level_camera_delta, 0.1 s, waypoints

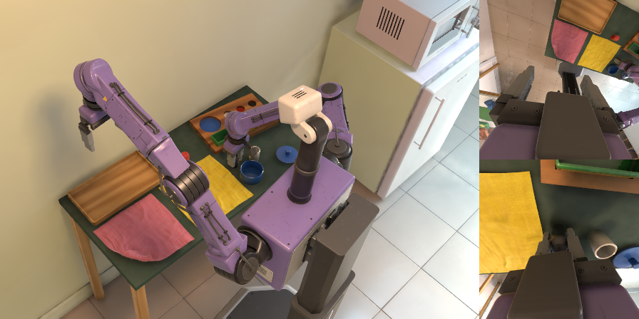R 90 1636 1321, 1 100 0, 63 0 78, 33. L -287 1129 980, 0 100 0, 63 0 77, 94. Base. Camera 1672, 5 78 63, 100 -7 0

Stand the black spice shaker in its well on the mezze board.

R501459504501501501467 L501500499 B500500499
